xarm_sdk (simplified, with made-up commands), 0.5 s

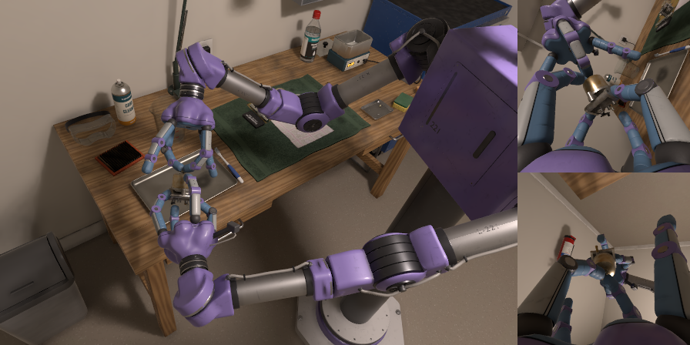R 713 -176 294, 27 70 -66, -67 63 40, 3, tips 0 -10 164, 124 0 174, 0 12 164, -117 0 176. L 727 -129 254, -4 -100 0, -95 3 -32, 38, tips 0 27 176, 60 0 179, -3 -31 178, -59 0 178. Camera 782 438 993, -27 -61 -75, -95 30 10
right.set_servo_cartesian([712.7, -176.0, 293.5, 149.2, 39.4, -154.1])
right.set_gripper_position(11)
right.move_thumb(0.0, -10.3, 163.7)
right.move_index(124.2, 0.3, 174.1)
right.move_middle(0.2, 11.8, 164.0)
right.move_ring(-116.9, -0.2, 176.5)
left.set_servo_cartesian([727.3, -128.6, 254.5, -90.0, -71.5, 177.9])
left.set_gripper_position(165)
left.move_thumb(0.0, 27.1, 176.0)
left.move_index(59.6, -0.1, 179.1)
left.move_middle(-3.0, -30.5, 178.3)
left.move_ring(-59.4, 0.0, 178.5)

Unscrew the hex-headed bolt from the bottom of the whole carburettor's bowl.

right.set_servo_cartesian([711.9, -176.3, 294.4, 204.0, 43.7, -78.1])
right.set_gripper_position(0)
right.move_thumb(0.0, 12.7, 141.1)
right.move_index(129.7, 0.3, 170.4)
right.move_middle(0.1, -23.1, 126.4)
right.move_ring(-116.5, -0.2, 176.7)
left.set_servo_cartesian([727.1, -129.4, 255.0, -90.1, -71.5, 177.9])
left.set_gripper_position(100)
left.move_thumb(0.0, -0.7, 160.0)
left.move_index(59.4, -0.1, 179.1)
left.move_middle(-1.2, 21.1, 134.6)
left.move_ring(-59.4, 0.0, 178.4)
